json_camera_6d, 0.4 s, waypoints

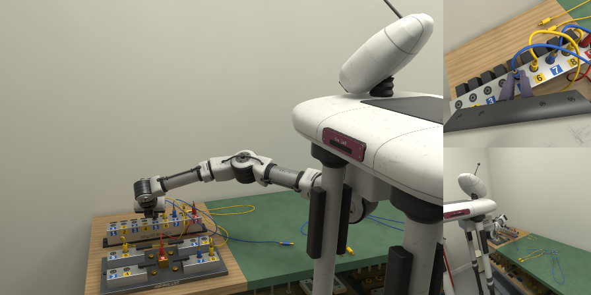R -268 265 1489, 0 52 85, 100 -1 1, 13. Base. Camera 774, -2 -96 -29
{"arm": {"position": [-0.268, 0.265, 1.489], "rotation": [-0.016, -0.853, 0.521, 1.000, -0.013, 0.010], "gripper": 0.013}, "base": [0.000, 0.000, 0.000]}

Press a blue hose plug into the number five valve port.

{"arm": {"position": [-0.267, 0.282, 1.494], "rotation": [-0.018, -0.847, 0.531, 1.000, -0.015, 0.010], "gripper": 0.000}, "base": [0.000, 0.000, 0.000]}
